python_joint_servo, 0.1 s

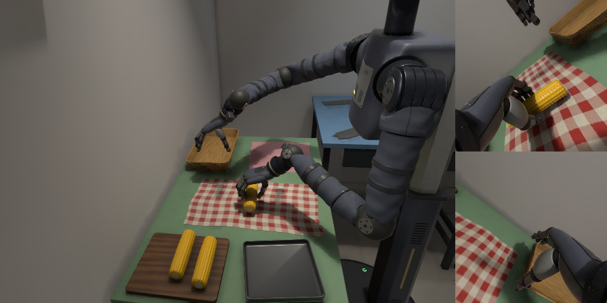R joints 64 30 -77 94 34 -74 67, 604 -91 155, 0 0 -100, 100 0 0, 96, tips 15 -12 123, 21 106 124, 4 106 125, -13 107 122, -28 104 102. L joints 5 13 -46 111 -21 -72 48, 448 35 43, 17 -1 -99, -98 4 -17, 40, tips 16 -20 124, 21 -74 125, 4 -74 125, -13 -74 122, -27 -72 109. Torso joints 801. Camera 366 936 711, 15 -87 -48, -99 -15 -5
right.servo_j([1.114, 0.518, -1.351, 1.647, 0.592, -1.296, 1.163])
right.gripper.move(0.096)
right.move_thumb(0.015, -0.012, 0.123)
right.move_index(0.021, 0.106, 0.124)
right.move_middle(0.004, 0.106, 0.125)
right.move_ring(-0.013, 0.107, 0.122)
right.move_little(-0.028, 0.104, 0.102)
left.servo_j([0.083, 0.222, -0.802, 1.934, -0.372, -1.256, 0.837])
left.gripper.move(0.040)
left.move_thumb(0.016, -0.020, 0.124)
left.move_index(0.021, -0.074, 0.125)
left.move_middle(0.004, -0.074, 0.125)
left.move_ring(-0.013, -0.074, 0.122)
left.move_little(-0.027, -0.072, 0.109)
torso.move(0.801)

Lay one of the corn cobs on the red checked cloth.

right.servo_j([1.113, 0.519, -1.351, 1.649, 0.592, -1.296, 1.164])
left.servo_j([0.069, 0.225, -0.804, 1.902, -0.392, -1.207, 0.863])
left.gripper.move(0.025)
left.move_thumb(0.016, -0.038, 0.120)
left.move_index(0.021, -0.063, 0.123)
left.move_middle(0.004, -0.070, 0.124)
left.move_ring(-0.013, -0.071, 0.121)
